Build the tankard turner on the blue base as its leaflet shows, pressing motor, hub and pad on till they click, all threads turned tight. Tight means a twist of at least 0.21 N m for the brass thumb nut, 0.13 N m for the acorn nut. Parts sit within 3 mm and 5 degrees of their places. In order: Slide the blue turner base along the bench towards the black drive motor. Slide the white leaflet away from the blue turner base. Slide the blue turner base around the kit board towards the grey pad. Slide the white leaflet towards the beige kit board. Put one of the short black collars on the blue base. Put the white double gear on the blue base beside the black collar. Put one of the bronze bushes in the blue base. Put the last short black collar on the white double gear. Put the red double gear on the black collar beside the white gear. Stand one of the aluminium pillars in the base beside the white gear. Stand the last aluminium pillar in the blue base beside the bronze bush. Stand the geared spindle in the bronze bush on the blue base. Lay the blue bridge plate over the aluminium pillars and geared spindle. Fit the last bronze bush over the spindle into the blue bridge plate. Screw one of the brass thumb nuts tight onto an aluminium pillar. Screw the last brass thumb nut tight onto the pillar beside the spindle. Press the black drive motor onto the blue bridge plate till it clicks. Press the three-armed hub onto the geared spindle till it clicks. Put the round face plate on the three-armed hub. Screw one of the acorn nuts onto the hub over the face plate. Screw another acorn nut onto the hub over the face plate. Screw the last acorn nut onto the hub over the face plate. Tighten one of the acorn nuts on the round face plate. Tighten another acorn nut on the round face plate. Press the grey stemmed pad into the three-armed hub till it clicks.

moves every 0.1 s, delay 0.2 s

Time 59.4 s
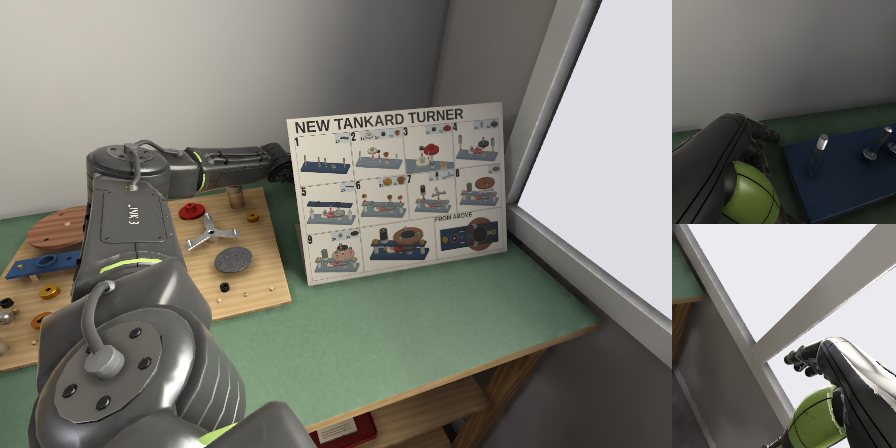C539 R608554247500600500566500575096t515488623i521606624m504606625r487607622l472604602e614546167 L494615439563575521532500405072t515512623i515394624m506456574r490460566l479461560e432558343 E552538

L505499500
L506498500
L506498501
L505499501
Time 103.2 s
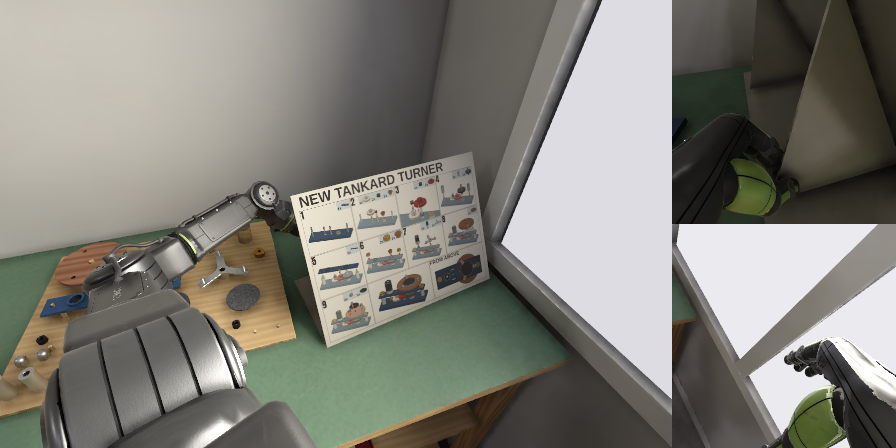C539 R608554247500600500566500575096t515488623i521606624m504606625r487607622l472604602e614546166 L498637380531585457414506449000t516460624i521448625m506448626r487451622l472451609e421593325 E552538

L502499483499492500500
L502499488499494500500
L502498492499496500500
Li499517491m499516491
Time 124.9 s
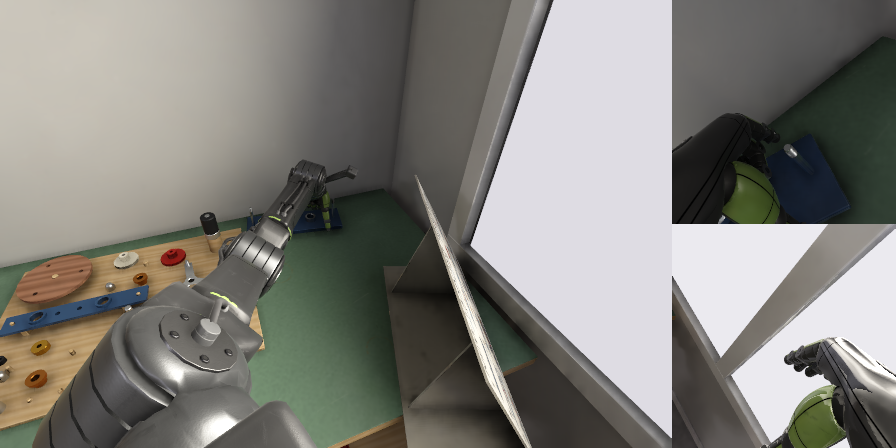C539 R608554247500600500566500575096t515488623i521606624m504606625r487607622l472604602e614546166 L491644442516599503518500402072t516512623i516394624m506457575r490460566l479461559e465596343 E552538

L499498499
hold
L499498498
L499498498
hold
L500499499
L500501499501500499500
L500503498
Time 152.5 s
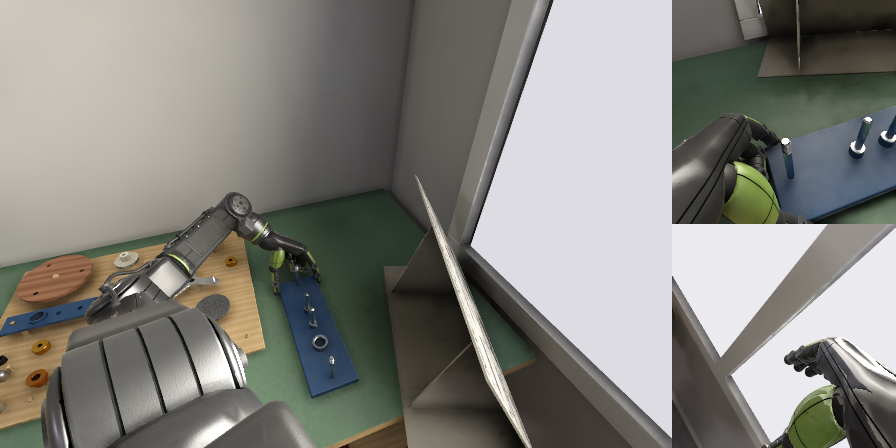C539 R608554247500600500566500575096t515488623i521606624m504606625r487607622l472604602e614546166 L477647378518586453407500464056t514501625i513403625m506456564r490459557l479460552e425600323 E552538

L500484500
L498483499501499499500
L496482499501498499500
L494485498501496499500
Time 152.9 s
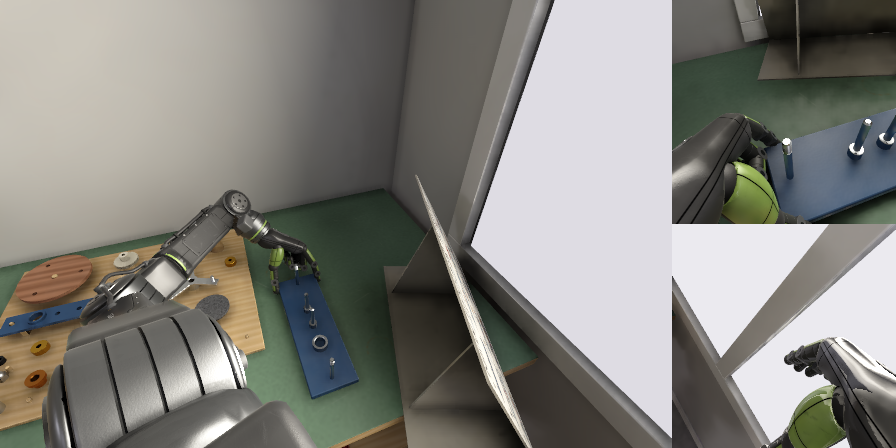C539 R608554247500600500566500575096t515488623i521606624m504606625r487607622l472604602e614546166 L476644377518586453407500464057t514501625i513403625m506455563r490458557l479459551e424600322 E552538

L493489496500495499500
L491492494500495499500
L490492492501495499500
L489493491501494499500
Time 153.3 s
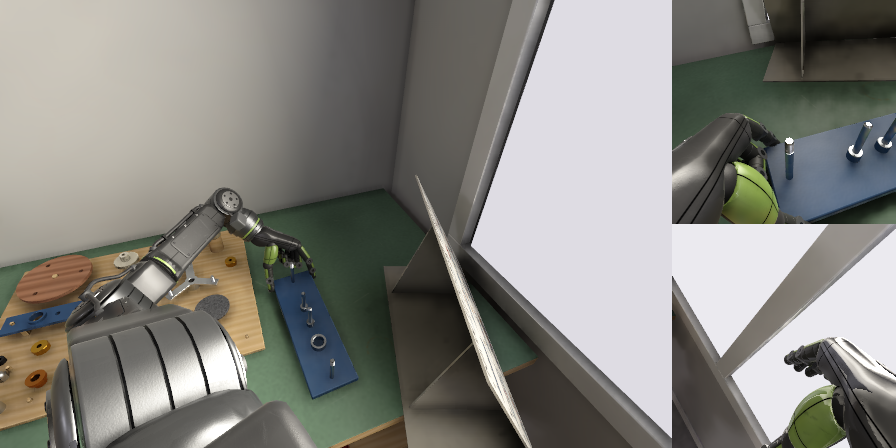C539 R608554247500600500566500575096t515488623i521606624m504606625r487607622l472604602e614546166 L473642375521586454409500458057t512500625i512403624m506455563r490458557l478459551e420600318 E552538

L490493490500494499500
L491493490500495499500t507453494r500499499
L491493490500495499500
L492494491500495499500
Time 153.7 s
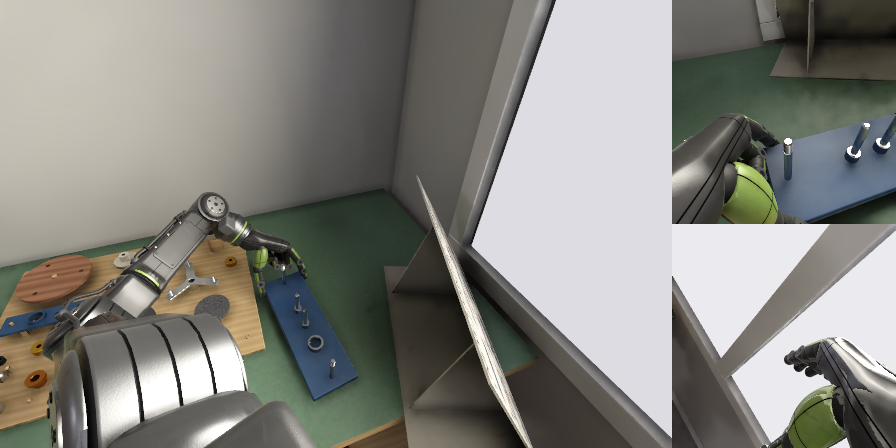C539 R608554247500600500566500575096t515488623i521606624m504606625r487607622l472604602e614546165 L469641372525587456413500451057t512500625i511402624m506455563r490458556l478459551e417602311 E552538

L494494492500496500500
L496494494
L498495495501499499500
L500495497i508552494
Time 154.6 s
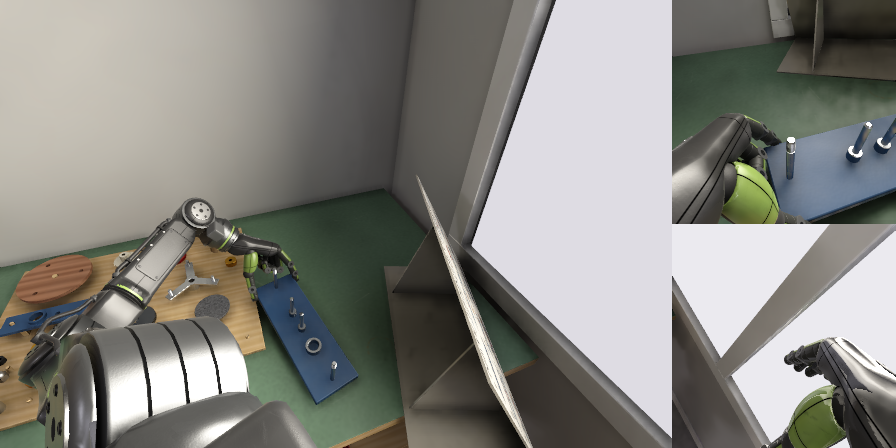C539 R608554247500600500566500575096t515488623i521606624m504606625r487607622l472604602e614546165 L466640370528587459417500445057t513500625i514402625m506455563r490457556l478459551e414603306 E552538

L494496491500497499500e495500490
L493495489500496499500e494500487
L491495487500495499500e493502483
L489495485500494500500
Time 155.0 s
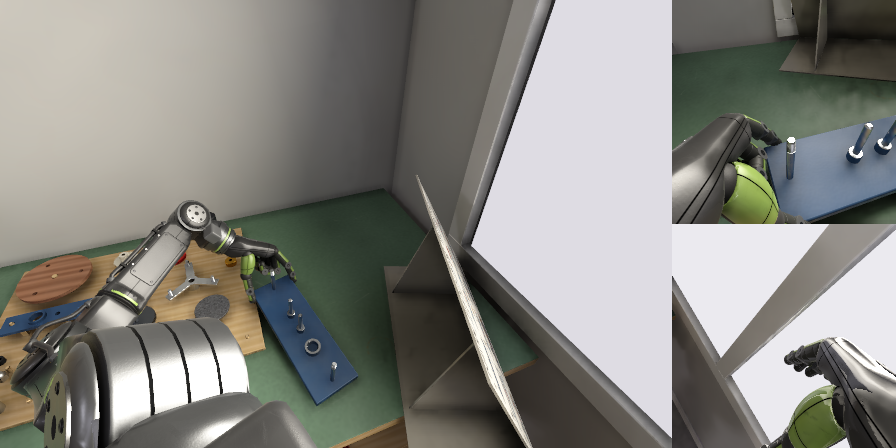C539 R608554247500600500566500575096t515488623i521606624m504606625r487607622l472604602e614546165 L464640368530587460419500441057t513500625i515402625m506455563r490457556l478459551e412604301 E552538

L489496484500494500500
L490496484500494499500t507454494i504553493
L490496484500494499500
L490495483500494499500
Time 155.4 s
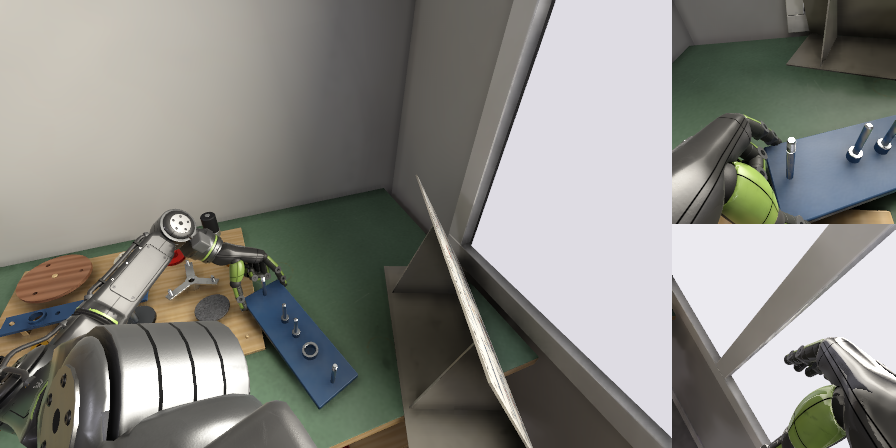C539 R608554247500600500566500575096t515488623i521606624m504606625r487607622l472604602e614546166 L459640363533587463426500433057t513500625i515402625m506455563r490457556l478459551e410605292 E552538

L491495483500493499500
L492496484500493500500
L492496483500493500500
L492496483500493500500
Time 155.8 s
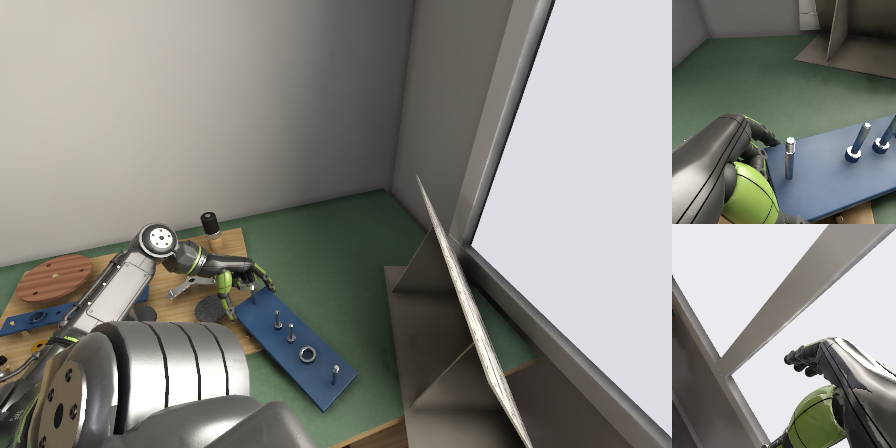C539 R608554247500600500566500575096t515488623i521606624m504606625r487607622l472604602e615546166 L455640357538587467434501425057t513500625i512403624m506455563r490457556l478459551e409606282 E552538

L493496483500493500500
L493496483500493500500
L493496483500493499500
L493496483500493499500
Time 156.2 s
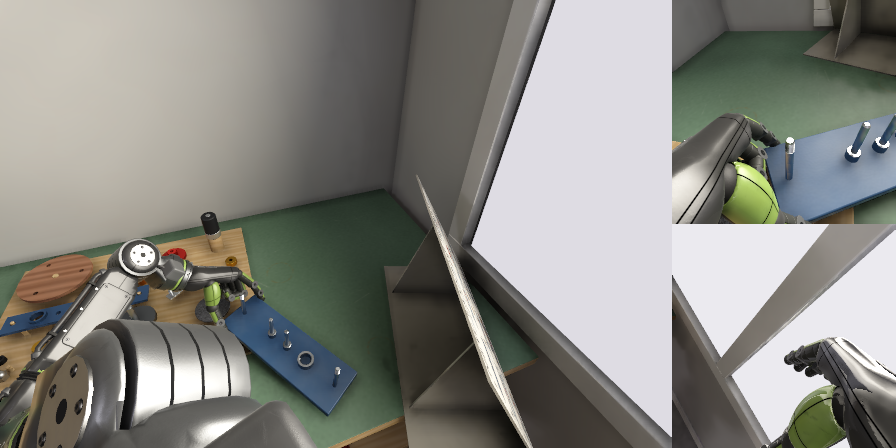C539 R608554247500600500566500575096t515488623i521606624m504606625r487607622l472604602e615546166 L451640351541587472443501418057t513500625i512403624m506455563r490457556l478459551e409607271 E552538

L493495483500493500500
L493495483499493500500
L493496484500493500500
L493496484500493500500
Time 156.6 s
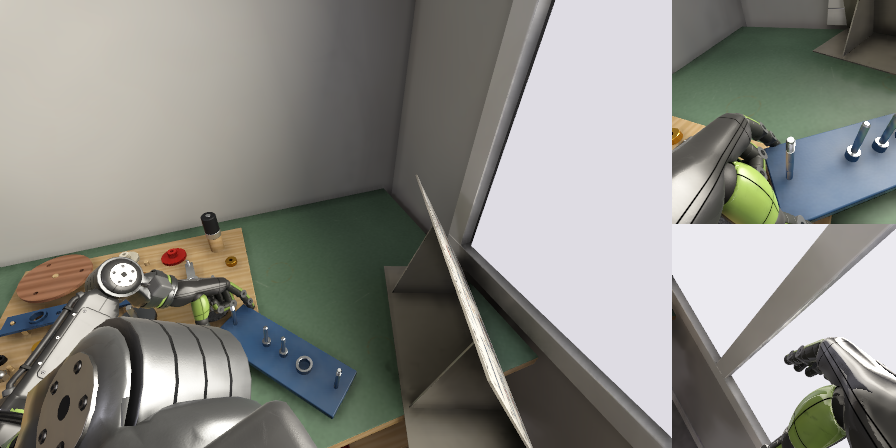C539 R608554247500600500566500575096t515488623i521606624m504606625r487607622l472604602e615546166 L448640344544587477452501412057t514500625i512403625m506455563r490457556l478459551e410607260 E552538

L492496484500493500500
L492496484500493500500
L492496484499492500500
L492495484499493500500
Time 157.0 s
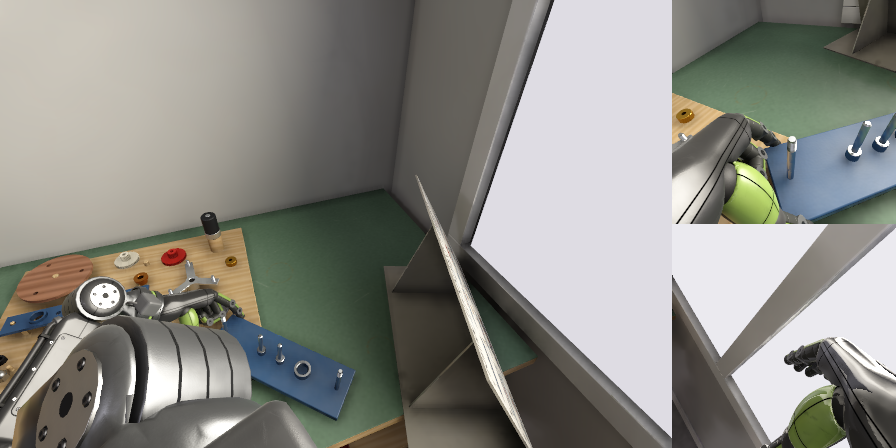C539 R608554247500600500566500575096t515488623i521606624m504606625r487607622l472604602e614546167 L445640338547587482462501407057t515501625i513403625m506455563r490457556l478459551e414607250 E552538

L493495485500494500500
L493496488500495500500
L495496491500496500500
L496496494499497500500t502453494i506553493
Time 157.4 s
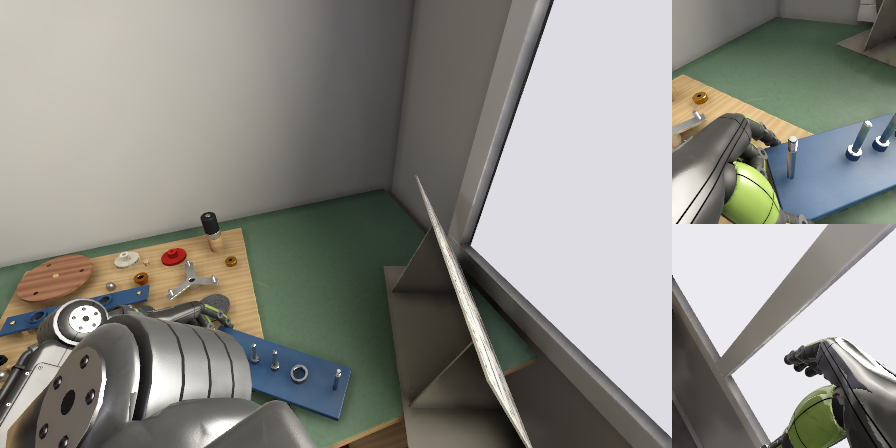C539 R608554247500600500566500575096t515488623i521606624m504606625r487607622l472604602e614546167 L442640332549586487472501404057t516501625i513403625m506455563r490457556l478459551e417606241 E552538

L497496497
hold
hold
hold
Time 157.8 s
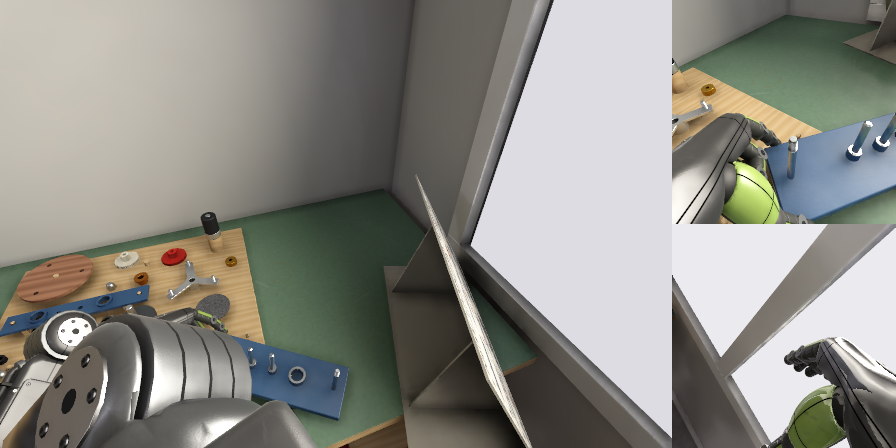C539 R608554247500600500566500575096t515488623i521606624m504606625r487607622l472604602e614546167 L441640330549586488476501403057t516500625i514403625m506455563r490457556l478459551e418606239 E552538

L500495501 B499500501
L503495503500501501500 B498499503
L505495506500502501500 B496498506
L508495508500503500500 B495497508
L511496510 B493497510
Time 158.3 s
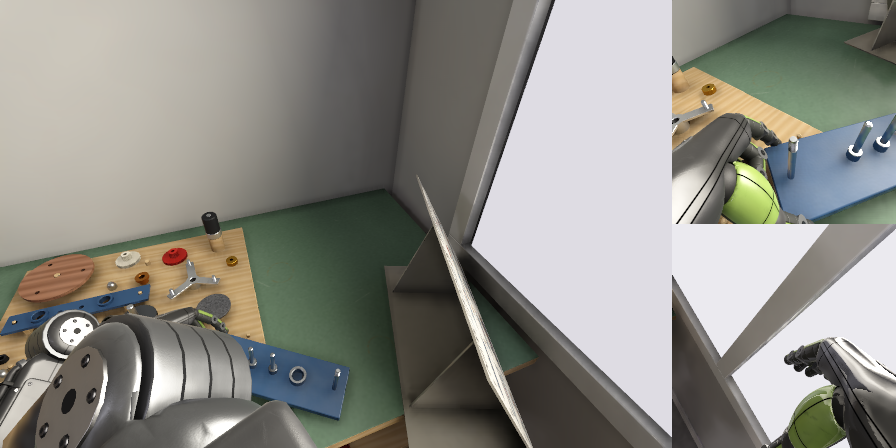C539 R608554247500600500566500575096t515488623i521606624m504606625r487607622l472604602e614546167 L442640331548587488476500403057t515500625i514403625m506455563r490457556l478459551e417606239 E552538

L513496513500503500500 B492496512
L516495515500504500500 B490495515
L518495516500504500500 B489495517
L520495517500504500500 B488494518
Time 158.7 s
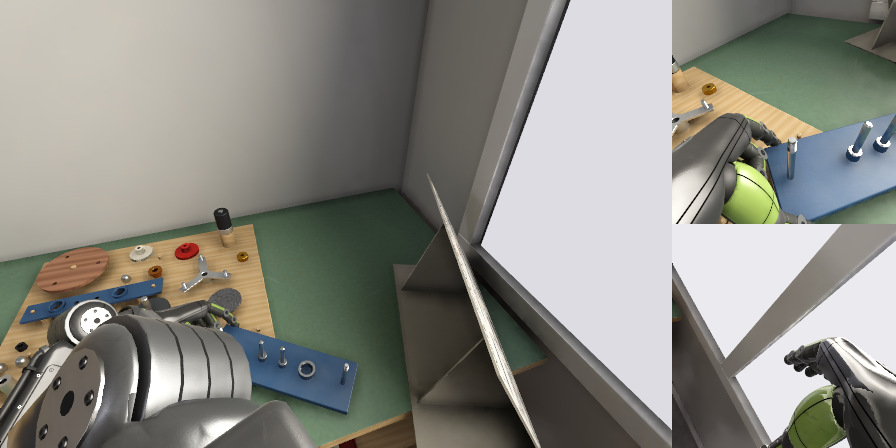C539 R608554247500600500566500575096t515488623i521606624m504606625r487607622l472604602e614546167 L448640336548587486472500404057t515500625i514403625m506455563r490457556l478459551e415608245 E552538

L521495518500504500500 B488494519
L523495518501505500500 B487494520
L524495519501505500500 B486493521
L525495520500505500500 B486492522
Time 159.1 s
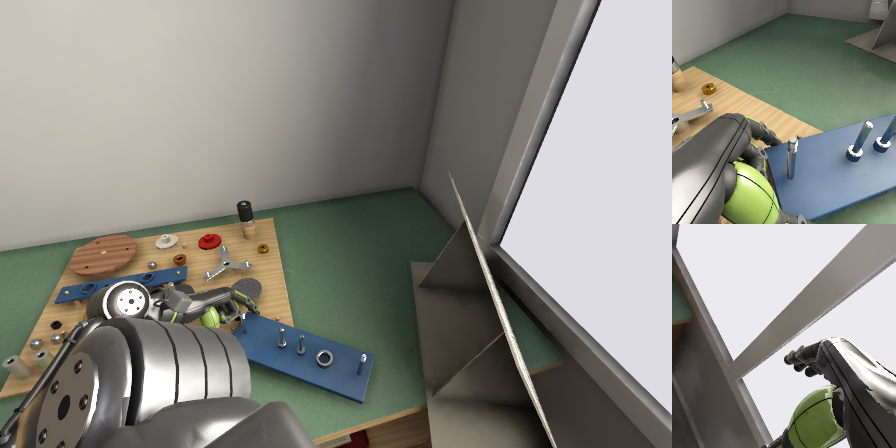C539 R608554247500600500566500575096t515488623i521606624m504606625r487607622l472604602e614546167 L457640344548586484467500405057t515500625i514403625m506455563r490457556l478459551e414611256 E552538

L526494519500505500500 B486493522
L528495519500505500500t502454494i505554493 B485493523
L528495519501505500500 B485493523
L527495519501505500500 B485493523
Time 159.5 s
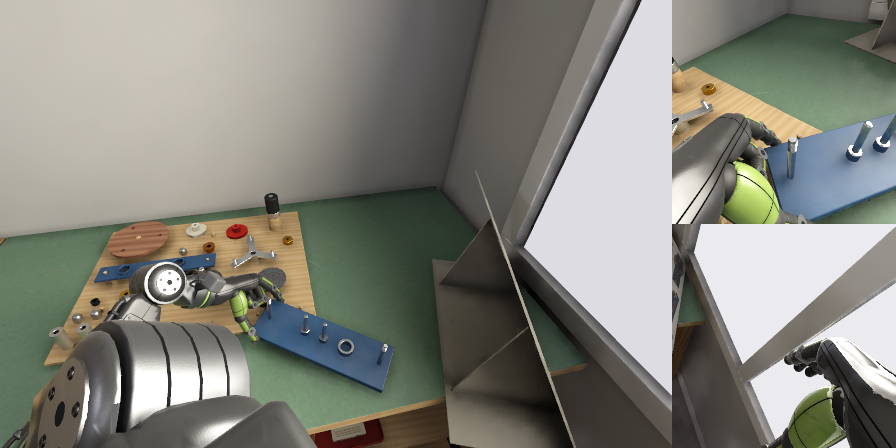C539 R608554247500600500566500575096t515488623i521606624m504606625r487607622l472604602e614546167 L468640352546586480461500408057t515500625i514403625m506455563r490457556l478459551e413614269 E552538

L526494518500505500500 B486493522
L525494516500504500500 B487493520
L524494515501504500500 B487494519
L522494514501504500500 B488494518
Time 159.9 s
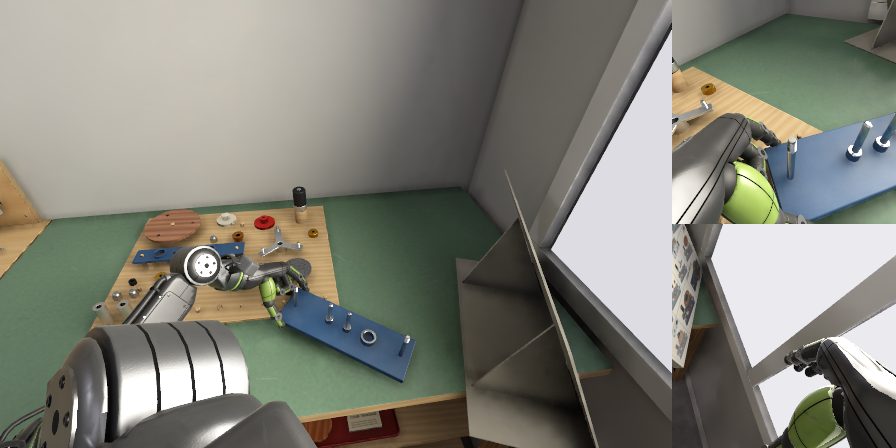C539 R608554247500600500566500575096t515488623i521606624m504606625r487607622l472604602e614546167 L480640360545586477455500411057t515500625i513403625m506455563r490457556l478459551e416615283 E552538

L520494513501503500500 B489494517
L518494511501503500500 B490495516
L516493509501503500500 B491496514
L513494508 B493497511
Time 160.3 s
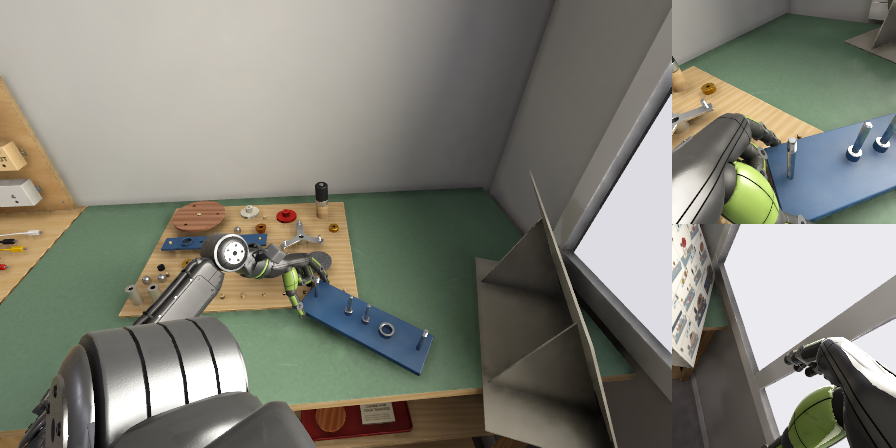C539 R608554247500600500566500575096t515488623i521606624m504606625r487607622l472604602e614546167 L489641365544586475450500413057t514500625i513403625m506455563r490457556l478459551e419616293 E552538

L510494507500502500500 B494497509
L507494506 B496498507
L504493504501501500500 B497499504
hold
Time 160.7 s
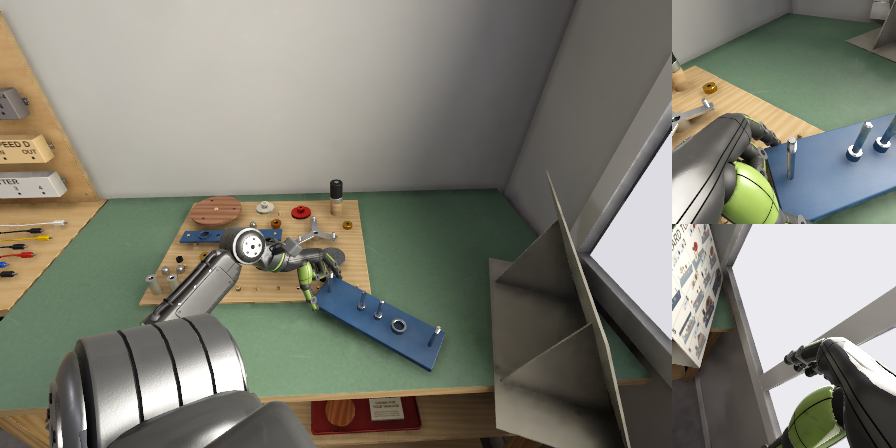C539 R608554247500600500566500575096t515488623i521606624m504606625r487607622l472604602e614546167 L495641368543586473448500415057t515500625i514403625m506455563r490457556l478459551e422616299 E552538

hold
hold
hold
L497495497500499500500
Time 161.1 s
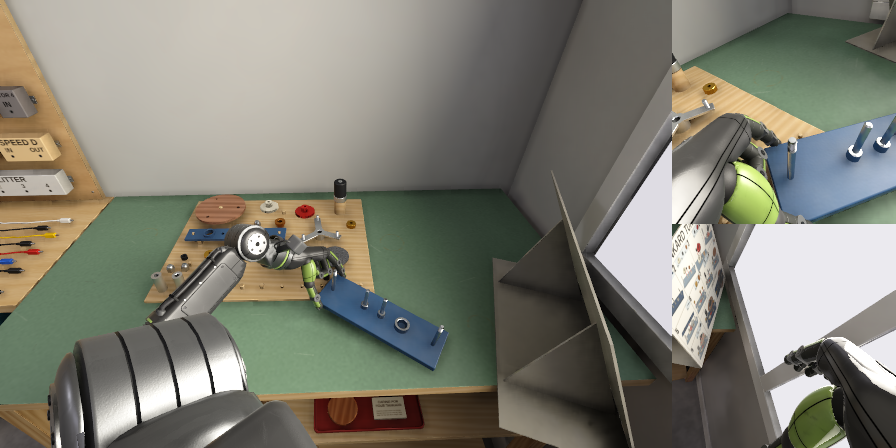C539 R608554247500600500566500575096t515488623i521606624m504606625r487607622l472604602e614546166 L496640369543586473447500415057t514500625i514403625m506455563r490457556l478459551e422616299 E552538

L495495494500498500500
L493494492500496500500
L492494490500495500500
L489494488501494500500
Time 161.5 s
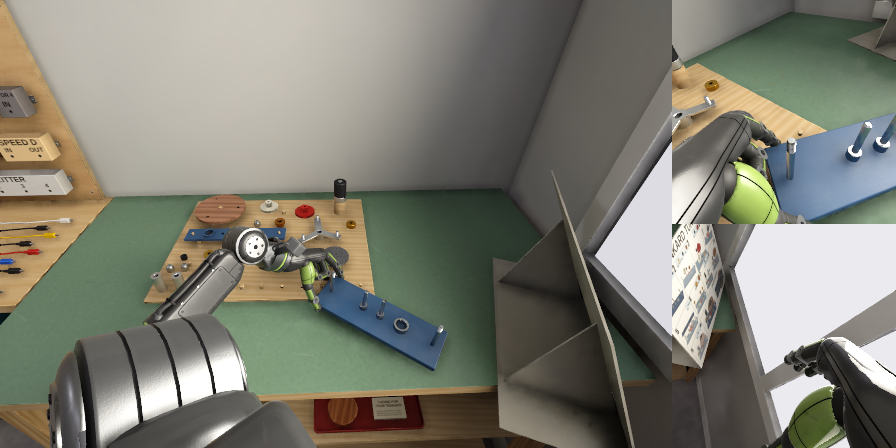C539 R608554247500600500566500575096t515488623i521606624m504606625r487607622l472604602e614546166 L495640367544586475451500413057t514500625i513403625m506455563r490457556l478459551e422616296 E552538

L487495487501493500500
L486495487500493500500
L486494488500493500500
L485494488500493500500
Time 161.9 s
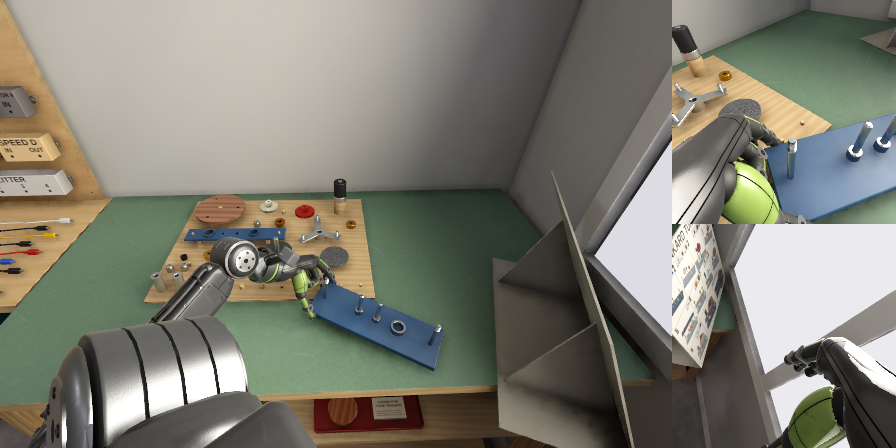C539 R608554247500600500566500575096t515488623i521606624m504606625r487607622l472604602e614546166 L491640362546586479460500409057t515500625i514403625m506455563r490457556l478459551e420618287 E552538

L484495489501494500500
L483495489501494500500
L482495489500494500500
L482496490500494500500
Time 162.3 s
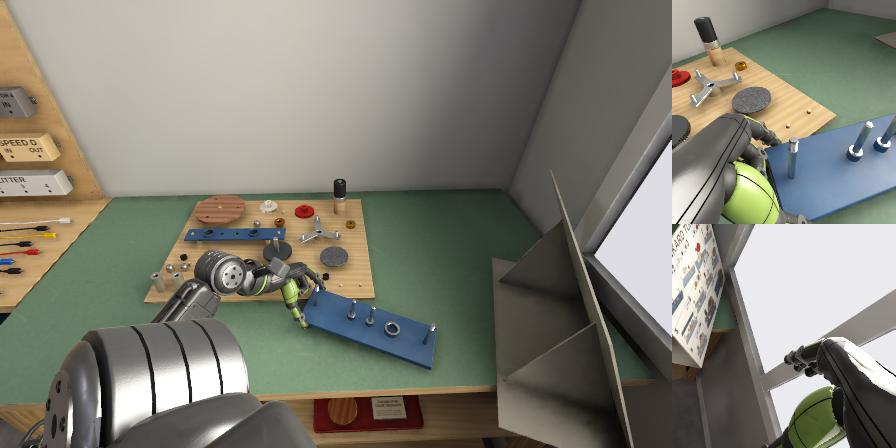C539 R608554247500600500566500575096t515488623i521606624m504606625r487607622l472604602e614546166 L485640357548586484469500405057t516501625i514403625m506455563r490457556l478459551e419618277 E552538

L482497490500494500500
L482497491500494500500
L482498491500494501500
L481499491501495501500t500455494i505555492
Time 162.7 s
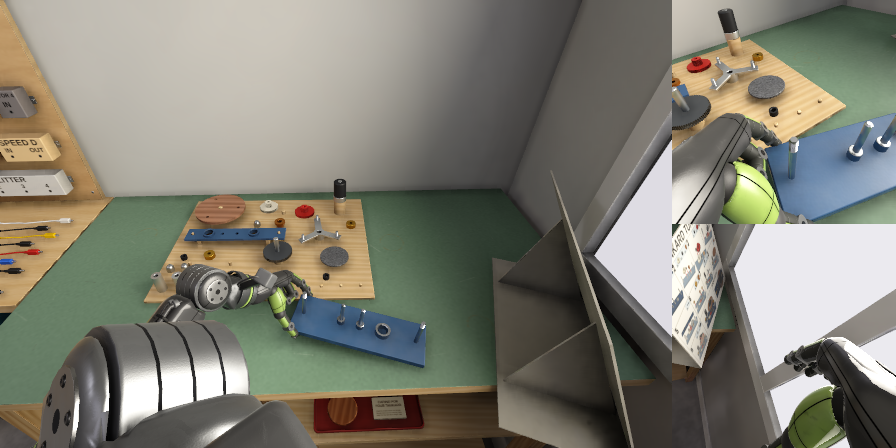C539 R608554247500600500566500575096t515488623i521606624m504606625r487607622l472604602e614546167 L480641353550586488478500403057t516501625i514403625m506455563r490457556l478459551e418618268 E552538

L480499491501495500500
L481499492500495500500
L481499492500496500500
L483499493500496500500
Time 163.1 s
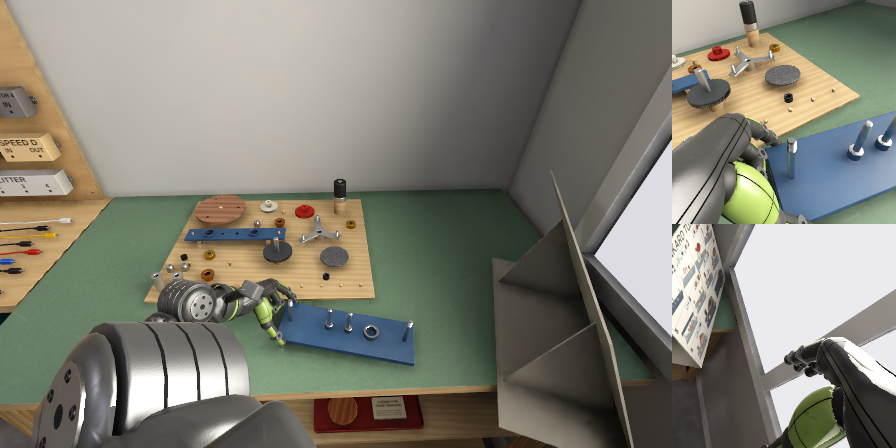C539 R608554247500600500566500575096t515488623i521606624m504606625r487607622l472604602e614546167 L473642349550586492485500401057t515501625i514403625m506455563r490457556l478459551e419616259 E552538

L484499494
L487499496501498500500
L489500497
L492500498
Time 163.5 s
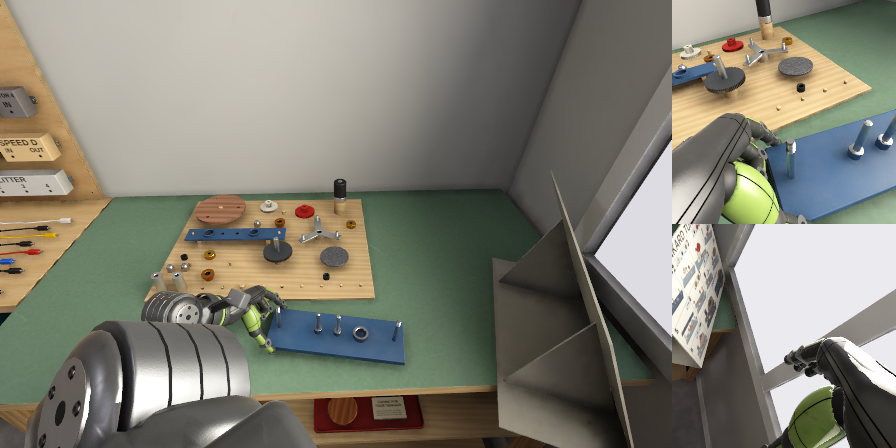C539 R608554247500600500566500575096t515488623i521606624m504606625r487607622l472604602e614546167 L468644347551586495490500401057t515501625i514403625m506455563r490457556l478459551e419615254 E552538

L495501499
L497502500
L497501500
hold
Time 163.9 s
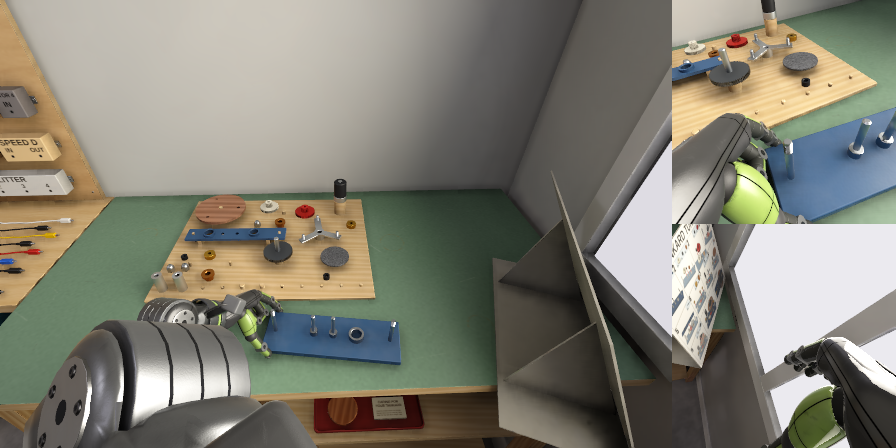C539 R608554247500600500566500575096t515488623i521606624m504606625r487607622l472604602e614546167 L467646346551586495490500400057t515501625i514403625m506455563r490457556l478459551e420615252 E552538

L497499499500500501500
hold
hold
L498503500t501465498i504542498
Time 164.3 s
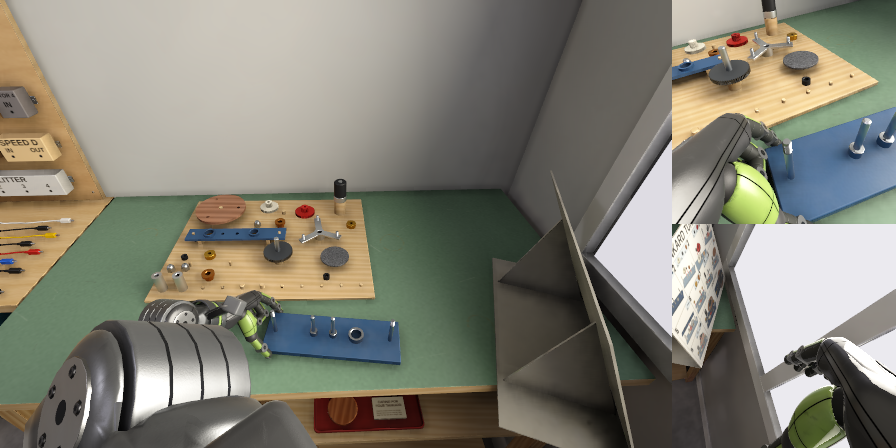C539 R608554247500600500566500575096t515488623i521606624m504606625r487607622l472604602e614546167 L467646347550586495491500400057t515501625i514403625m506455563r490457556l478459551e420615253 E552538

Lt500488501i501514502
Lt499500500i499498500
Lt499502500i499496499
L499502499t499504500i499495499
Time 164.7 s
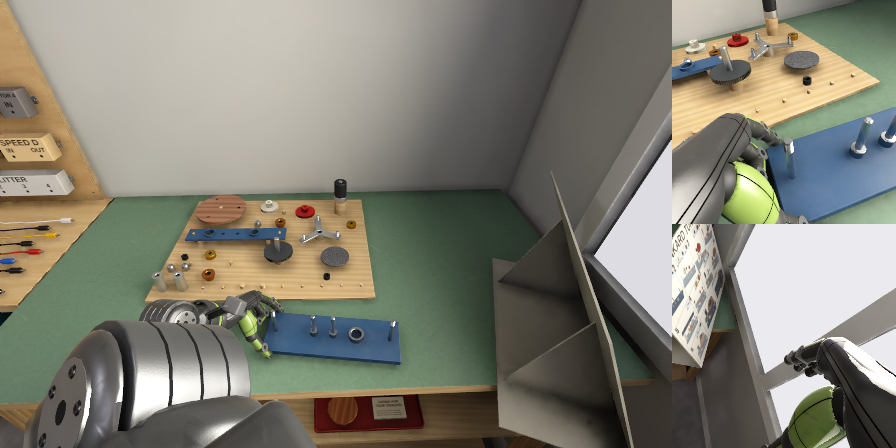C538 R608554247500600500566500575096t515488623i521606624m504606625r487607622l472604602e614546167 L467647347550586496491501400059t516503624i515402625m506455563r490457556l478459551e420615253 E552538

L499500499t499507499i500493499m500501505r500502503l500500503
L500491501t499508498i500496499m500500506r500502506l500501503
L500480503t499505499i500499500m500500506r500501504l501502506
L499474505t500501500m500500506r500500503l500501504
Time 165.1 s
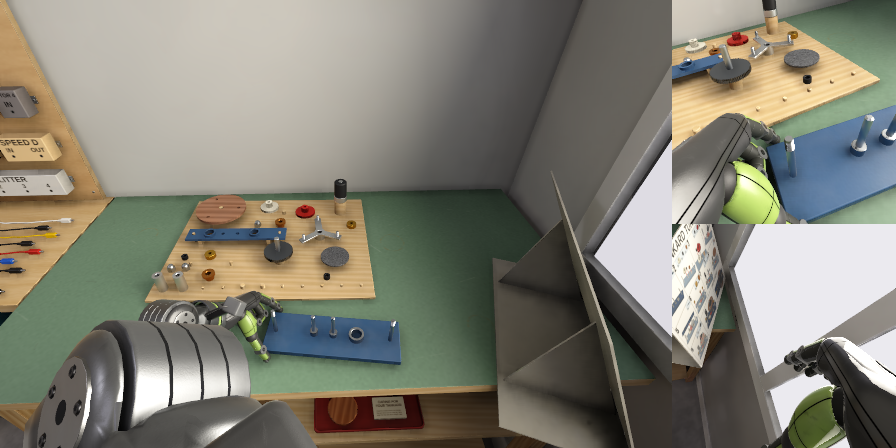C538 R608554247500600500566500575096t515488623i521606624m504606625r487607622l472604602e614546167 L467645347550586495490500400069t515509624i515395624m506456567r490459559l478459553e419615253 E552538

L499472506m500501505r500500502l500500503
L503470510500500501500m500501504l500500502
L510469514500500503500r500500502
L518470519501501505500m500500501r500500502
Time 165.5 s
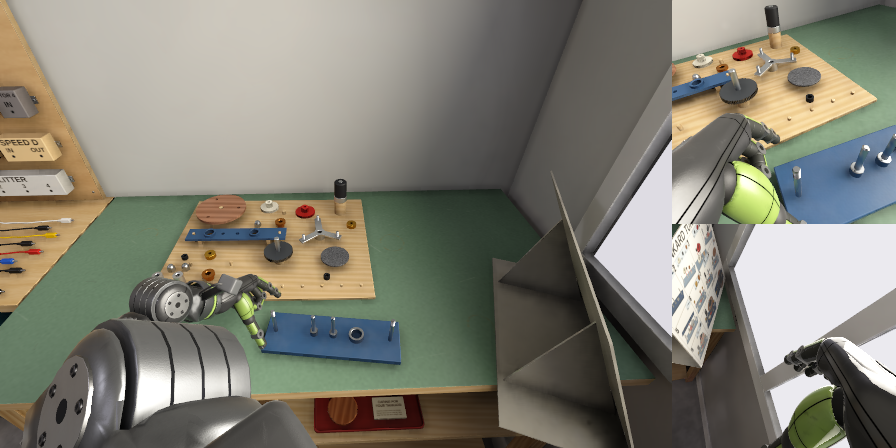C538 R608554247500600500566500575096t515488623i521606624m504606625r487607622l472604602e614546167 L467634350549587495490500400070t515511623i515396624m506456573r490459562l478460557e415612260 E552538

L522473521501502507500i501501500r500500502l500500501
L520479518501501506500r500500502
L514485513500501504500
L507491506500500502500r500501501
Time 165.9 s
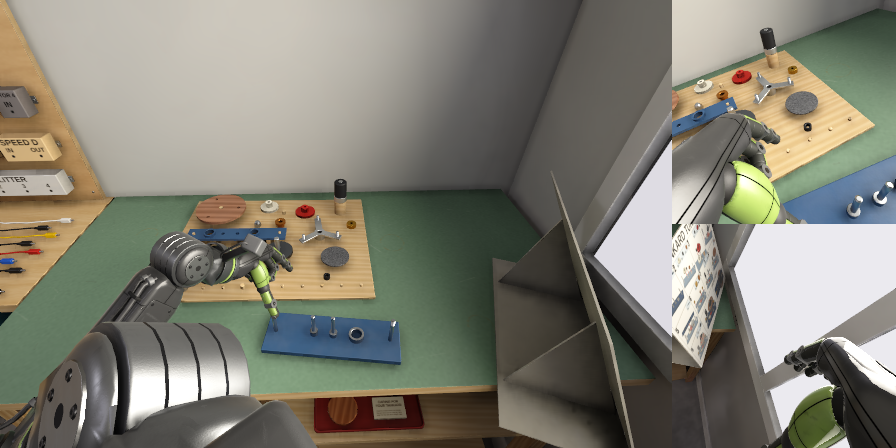C539 R608554247500600500566500575096t515488623i521606624m504606625r487607622l472604602e614546167 L475623358542591496489500401069t515511624i515397624m506456574r490459565l478460559e412611279 E552538

Lr500501501l501501501
hold
hold
hold
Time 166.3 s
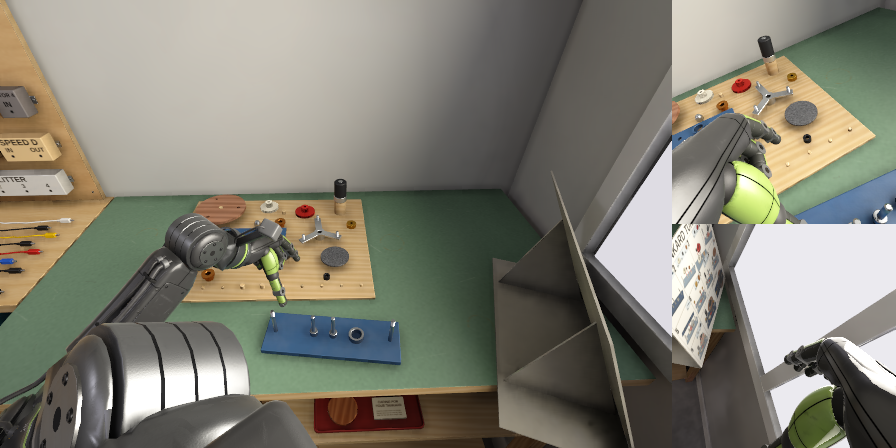C539 R608554247500600500566500575096t515488623i521606624m504606625r487607622l472604602e614546167 L476621360540592496489500401069t515510624i515397624m506456574r490460566l479461560e412610284 E552538

hold
Li501499501m500500506r500500501
Lt500501500i503498500m499496523r500501515l501502506
Li504498500m498474543r498488541l500498528
Lt500502499i504499500m498449544r496453553l496473546
Lm499442527r497439539l492439537
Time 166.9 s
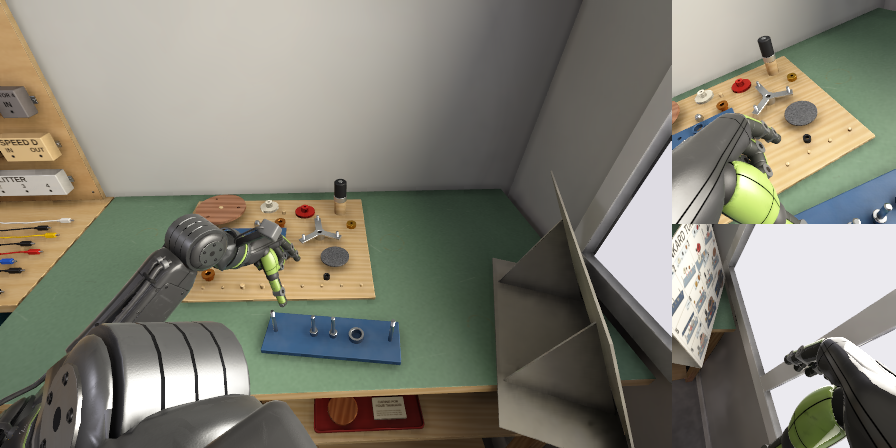C539 R608554247500600500566500575096t515488623i521606624m504606625r487607622l472604602e614546167 L476621360540591496489500401071t515511623i517395624m505456589r490462575l479463563e412610283 E552538

Lt500501500m500467509r499446515l493440516
Lm500482500r501476501
Lr501488499l500487495
Ll500495498
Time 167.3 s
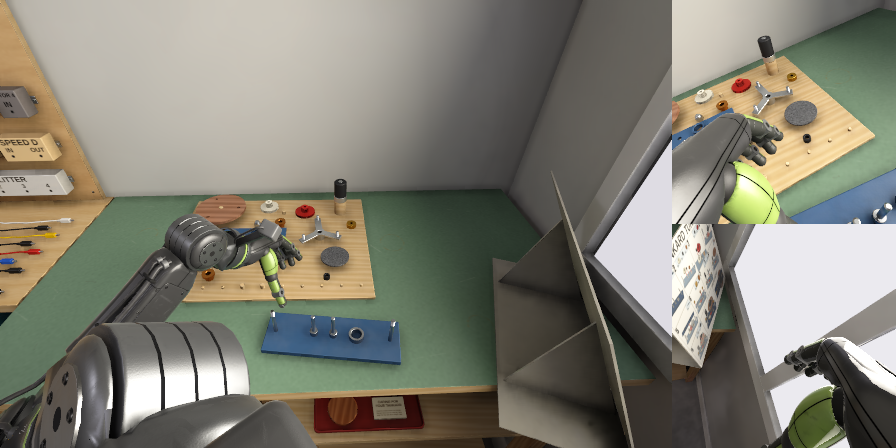C539 R608554247500600500566500575096t515488623i521606624m504606625r487607622l472604602e614546167 L476621360540591495489500401096t515512623i521395624m504400626r487400623l472405607e412610283 E552538

Lr500496499l500497498
Lm500499500l500498499
Ll500498499
Ll500499500
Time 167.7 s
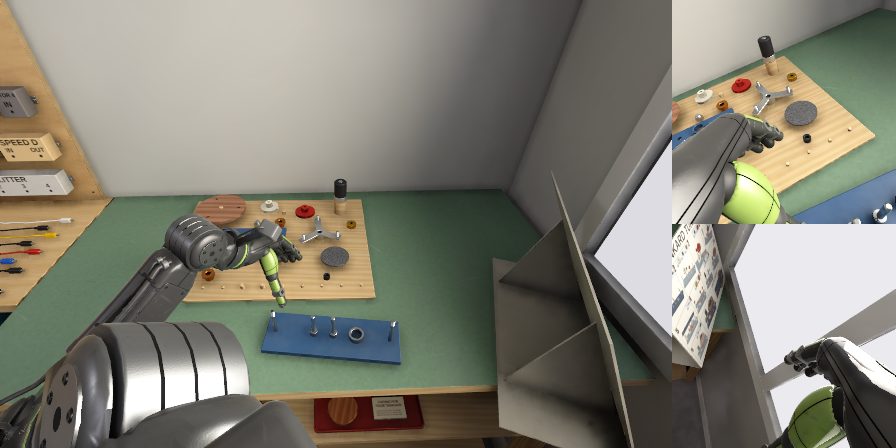C539 R608554247500600500566500575096t515488623i521606624m504606625r487607622l472604602e614546167 L476621360540591496489500401096t515512623i521395624m504394625r487393622l472397603e412610283 E552538

Ll500499500
hold
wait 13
L510499501500501500500t500496501i500503501m500502500r500503500l500502501
L522499504t500484502i500516502m500512500r500512500l500510505
